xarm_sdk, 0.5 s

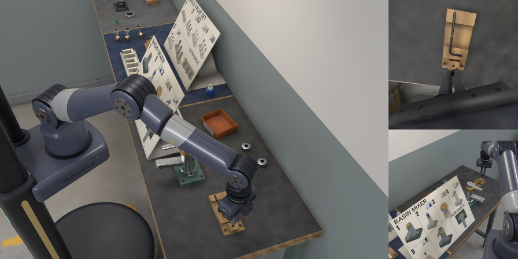R 242 -617 944, 0 1 -100, 100 -4 0, 8. Base. Camera -256 -941 1870, 51 51 -69, 70 -72 -1
arm.set_servo_cartesian([242.4, -617.1, 944.4, 179.7, -0.4, 87.5])
arm.set_gripper_position(65)
base.move(0.0, 0.0, 0.0)

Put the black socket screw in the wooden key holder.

arm.set_servo_cartesian([240.5, -624.9, 940.3, 180.2, -0.1, 84.1])
arm.set_gripper_position(0)
base.move(0.2, 0.0, 0.0)
